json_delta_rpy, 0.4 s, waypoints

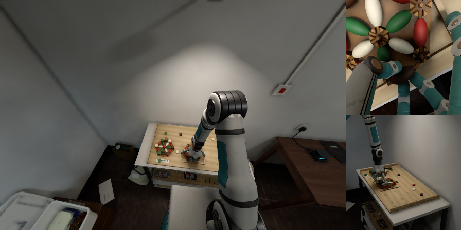R 442 77 65, 1 0 -100, -100 1 -1, 18, tips 0 -17 146, 89 -29 145, 11 13 147, -9 14 146, -89 -29 145. Base. Camera 23 196 954, 70 7 -71, 10 -99 0

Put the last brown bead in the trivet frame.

{"arm": {"position": {"x": -0.2, "y": 0.7, "z": -16.5}, "rotation": {"roll": -0.1, "pitch": 0.1, "yaw": -2.7}, "grip": 0.02, "thumb": {"thumb_x": 0.0, "thumb_y": 7.2, "thumb_z": -3.5}, "index": {"index_x": 0.9, "index_y": -0.3, "index_z": 0.7}, "middle": {"middle_x": -2.5, "middle_y": -5.1, "middle_z": -2.4}, "ring": {"ring_x": 3.0, "ring_y": -5.4, "ring_z": -3.1}, "little": {"little_x": 0.1, "little_y": -0.1, "little_z": 0.1}}, "base": {"forward": -0.3, "left": -0.2, "turn_left": 0.0}}
